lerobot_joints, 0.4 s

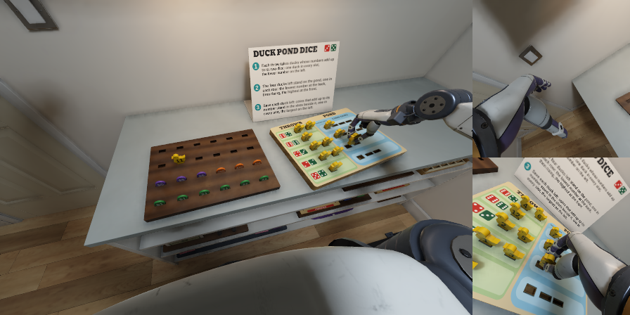R joints 82 105 -85 104 97 -50 -9, 425 -556 876, 0 0 -100, 99 11 0, 8, tips 15 35 125, 24 59 125, 6 57 126, -10 43 56, -22 42 51. L joints 119 49 -75 67 82 -96 17, 607 380 1218, 0 0 -100, -100 0 0, 96, tips 15 12 123, 21 -106 124, 4 -106 125, -13 -107 122, -28 -104 102. Torso joints 580. Base. Head -15 51. Camera 123 -19 1286, 61 -16 -78, -25 -97 0
{"right_j1.pos": 81.8, "right_j2.pos": 104.6, "right_j3.pos": -85.5, "right_j4.pos": 104.0, "right_j5.pos": 96.5, "right_j6.pos": -49.8, "right_j7.pos": -9.3, "right_grip.pos": 8, "right_thumb_x.pos": 15.4, "right_thumb_y.pos": 35.1, "right_thumb_z.pos": 124.8, "right_index_x.pos": 23.6, "right_index_y.pos": 58.6, "right_index_z.pos": 125.4, "right_middle_x.pos": 6.2, "right_middle_y.pos": 56.9, "right_middle_z.pos": 125.9, "right_ring_x.pos": -10.5, "right_ring_y.pos": 43.4, "right_ring_z.pos": 55.6, "right_little_x.pos": -22.0, "right_little_y.pos": 41.5, "right_little_z.pos": 50.8, "left_j1.pos": 119.1, "left_j2.pos": 49.3, "left_j3.pos": -75.0, "left_j4.pos": 67.5, "left_j5.pos": 81.8, "left_j6.pos": -96.3, "left_j7.pos": 17.1, "left_grip.pos": 100, "left_thumb_x.pos": 15.1, "left_thumb_y.pos": 12.0, "left_thumb_z.pos": 123.1, "left_index_x.pos": 21.1, "left_index_y.pos": -105.7, "left_index_z.pos": 124.2, "left_middle_x.pos": 4.0, "left_middle_y.pos": -106.2, "left_middle_z.pos": 125.3, "left_ring_x.pos": -12.5, "left_ring_y.pos": -106.9, "left_ring_z.pos": 121.5, "left_little_x.pos": -28.1, "left_little_y.pos": -104.4, "left_little_z.pos": 102.2, "t1.pos": 580.4, "forward.pos": 0.0, "left.pos": 0.0, "turn_left.pos": 0.0, "pan.pos": -14.6, "tilt.pos": 51.2}

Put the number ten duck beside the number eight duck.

{"right_j1.pos": 81.4, "right_j2.pos": 104.5, "right_j3.pos": -86.2, "right_j4.pos": 103.9, "right_j5.pos": 96.5, "right_j6.pos": -48.5, "right_j7.pos": -9.2, "right_grip.pos": 0, "right_thumb_x.pos": 15.0, "right_thumb_y.pos": 44.6, "right_thumb_z.pos": 121.8, "right_index_x.pos": 22.6, "right_index_y.pos": 53.6, "right_index_z.pos": 123.5, "right_middle_x.pos": 5.5, "right_middle_y.pos": 50.6, "right_middle_z.pos": 123.4, "right_ring_x.pos": -10.3, "right_ring_y.pos": 42.9, "right_ring_z.pos": 55.6, "right_little_x.pos": -21.4, "right_little_y.pos": 41.1, "right_little_z.pos": 51.6, "left_j1.pos": 119.1, "left_j2.pos": 49.2, "left_j3.pos": -75.0, "left_j4.pos": 67.4, "left_j5.pos": 81.8, "left_j6.pos": -96.3, "left_j7.pos": 17.1, "left_grip.pos": 100, "left_thumb_x.pos": 15.1, "left_thumb_y.pos": 12.0, "left_thumb_z.pos": 123.1, "left_index_x.pos": 21.1, "left_index_y.pos": -105.7, "left_index_z.pos": 124.2, "left_middle_x.pos": 4.0, "left_middle_y.pos": -106.2, "left_middle_z.pos": 125.3, "left_ring_x.pos": -12.5, "left_ring_y.pos": -106.9, "left_ring_z.pos": 121.5, "left_little_x.pos": -28.1, "left_little_y.pos": -104.4, "left_little_z.pos": 102.2, "t1.pos": 580.4, "forward.pos": 0.0, "left.pos": -0.1, "turn_left.pos": 0.0, "pan.pos": -14.6, "tilt.pos": 51.2}
